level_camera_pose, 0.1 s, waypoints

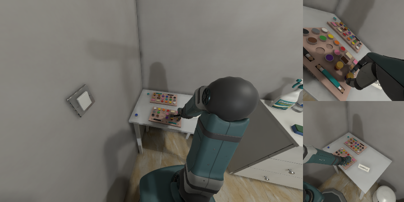R 214 647 492, 0 100 0, 17 0 98, 8, tips 15 31 124, 16 64 125, 7 45 63. Base. Camera 687, 0 68 73, 100 0 0
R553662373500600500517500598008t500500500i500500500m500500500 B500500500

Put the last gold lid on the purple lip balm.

R553662373500600500518500598000t500503499i500497499m500500501
